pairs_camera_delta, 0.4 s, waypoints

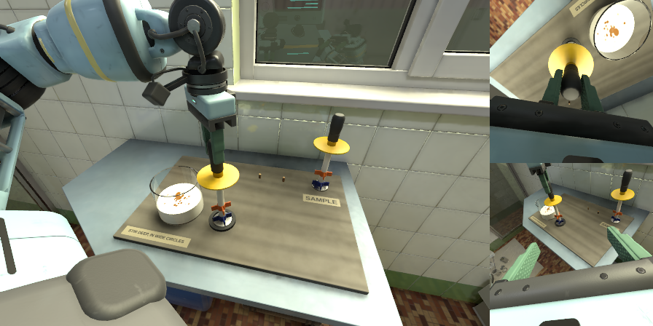R 230 65 156, -53 -11 84, 80 -38 46, 110. L -60 -21 404, 1 82 58, -50 -49 71, 29. Base. Camera 432, 0 -82 -58

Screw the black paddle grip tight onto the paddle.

R: position x=+0 y=+0 z=+0 | L: position x=+0 y=-1 z=+1 rotation rx=+0.0 ry=-1.0 rz=-0.7 grip=+11 | base forward=+0 left=+0 turn_left=+0.0
